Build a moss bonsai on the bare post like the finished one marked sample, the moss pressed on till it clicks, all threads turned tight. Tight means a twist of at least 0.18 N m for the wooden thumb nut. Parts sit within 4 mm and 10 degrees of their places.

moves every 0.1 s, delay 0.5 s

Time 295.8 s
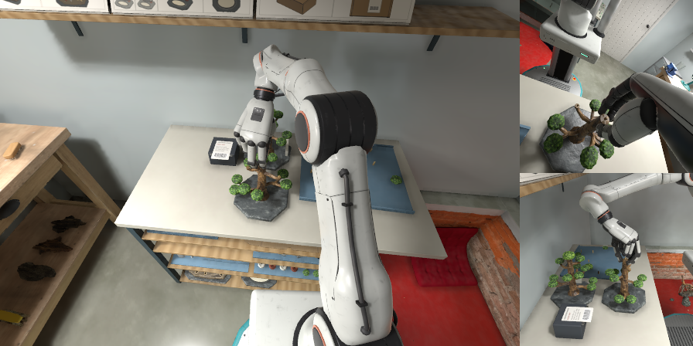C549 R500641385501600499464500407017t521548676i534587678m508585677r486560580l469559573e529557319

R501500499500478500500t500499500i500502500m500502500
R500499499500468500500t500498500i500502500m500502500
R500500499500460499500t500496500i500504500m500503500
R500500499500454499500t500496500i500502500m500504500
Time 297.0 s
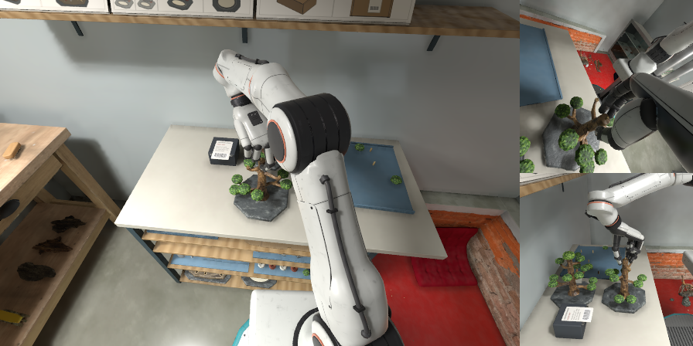C549 R500642385499600500572501431029t521542676i534591678m508592678r486559582l469558575e516553311

R501498497501449500500l501500502
R501498497501450500500r500500501l501500502
R502498497502452501500l501499501
R502498498502452501500
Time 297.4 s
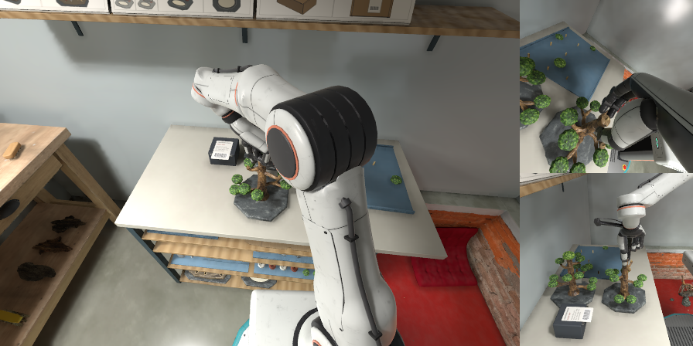C549 R500642385499600499599501513031t521541676i534593678m509593678r486557591l469556582e520542294

R502498498502455501500
R502498498501466501500
R502498499501478501500
R501498500502488501500
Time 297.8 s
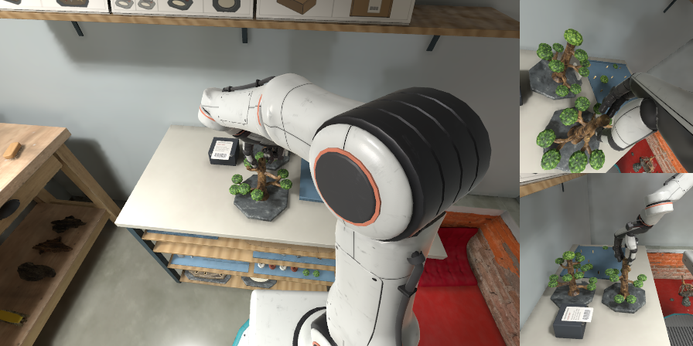C549 R500642384500600499570501572031t521541676i534593678m509593678r486557593l470556584e531534276

R501499499501496501500
hold
hold
R501499499501501501500i500499500m500499500
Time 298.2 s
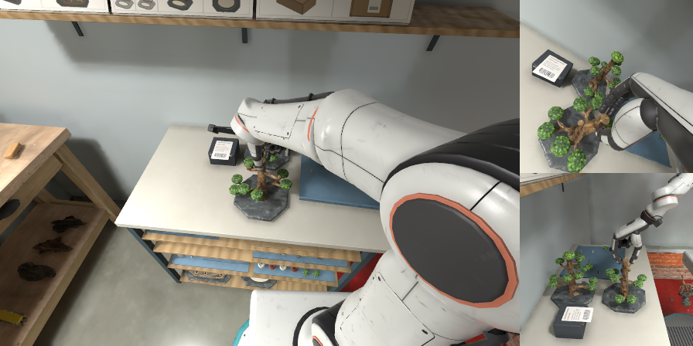C549 R501642384501600499518501598031t521541676i534593678m509593678r486557593l470555585e538532266

R501499499500502501500t500504500i500496500m500496500
R501499499500503500500
R501499499500503500500i500496500m500495500
R501499499500504500500t500503500i500496500m500495500
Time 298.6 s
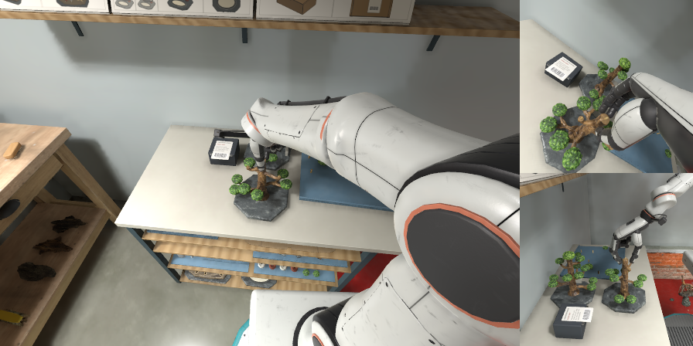C549 R501642384500600500511500599031t521541676i534593678m509593678r486557593l470555585e538532265

R501499500500508500500t500503500i500495500m500495500
R500500499500521500500i500501500m499500500
R500500499500534500500t500499500i499499500m500499500
R500500500500543499500t501502499i499497499m500498499r500500499l500500499
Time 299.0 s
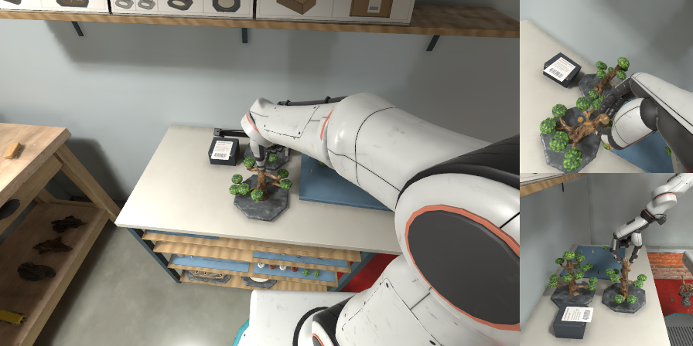C549 R501642384500600500514500599024t521544676i534589678m509589678r486557593l470555585e538532265

R499500500499547499500t501506498i499494498m500495498r500500496l500501497
R499501500499548499500t502510497l501501496
R499501501499550499500i499496499r500500496l501501496
R500500501498552500500r500500496l501501496
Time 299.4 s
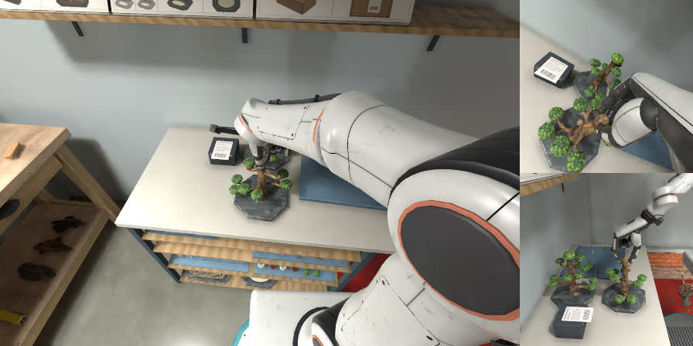C549 R501642384498600501544500590020t521546676i534589678m509587678r486557593l470555585e535533269

R500500501498552500500t502509498r500500496
R501500501498552500500r500501496l500501497
R501500501499552500500r500501496l500501497
R502501501499553501500
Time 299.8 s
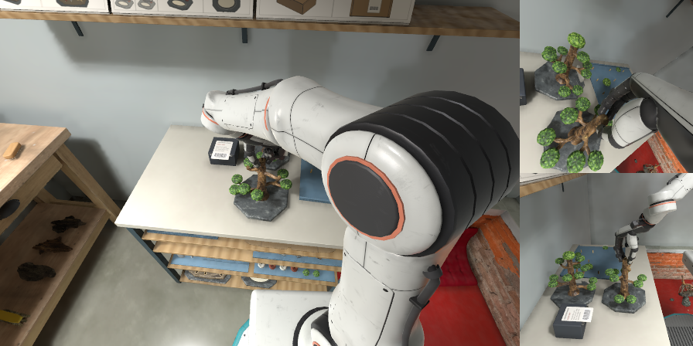C549 R501641384499600502589500546018t521546676i534586678m509585677r486557590l470556581e524538286

R502501501499553501500r499501496l500501497
R502500501499554501500
R502500500499552502500
R503500500499551502500m500495498r500502498l500501498
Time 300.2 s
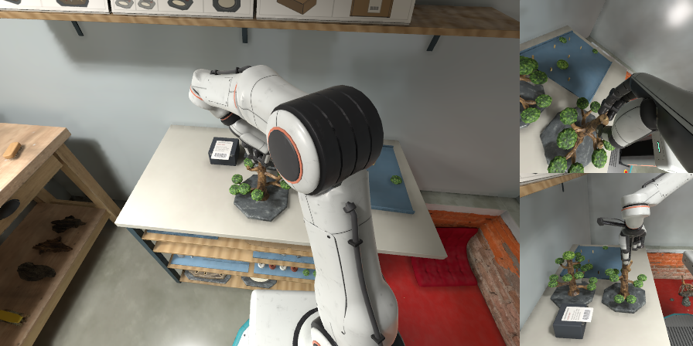C549 R500641384500600501595500468018t520546676i534586678m509585678r486557585l470557577e516549306

R503500500500548502500
R503500499500541502500
R503499499501531502500r499502499
R502500499501520502500
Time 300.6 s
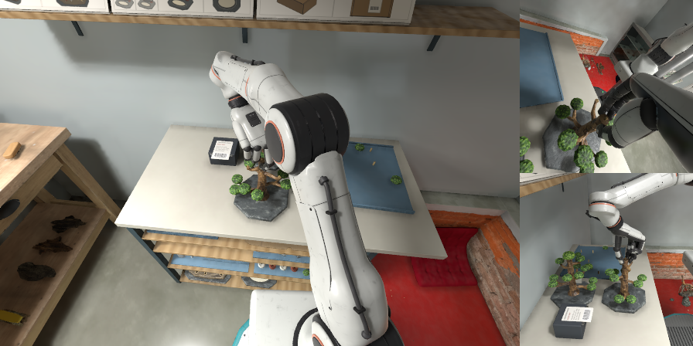C549 R500641384501600501541500409018t520547676i534587678m509586678r486558581l469559574e520559319

R502500499501509502500
hold
hold
R502500499500498501500t502506498i500497499m500497499
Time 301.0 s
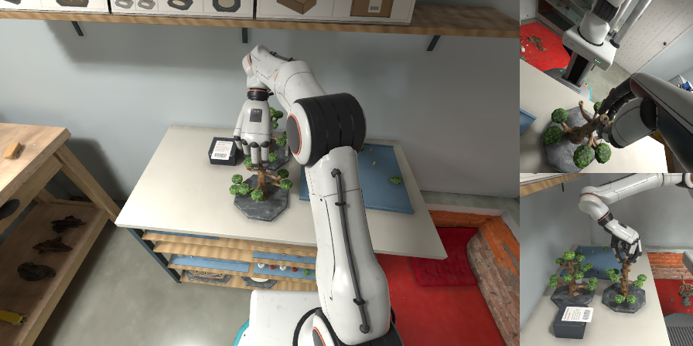C549 R500641384501600500476500403018t520547676i533586678m509585677r486560579l469560572e527557320

R502500499500495500500t501502500i500499500m500499500
R501500499500487500500t500499500i500501500m500501500
R502500499500477500500t500499500i500501500
R501500499500466500500t500498500i500502500m500502500
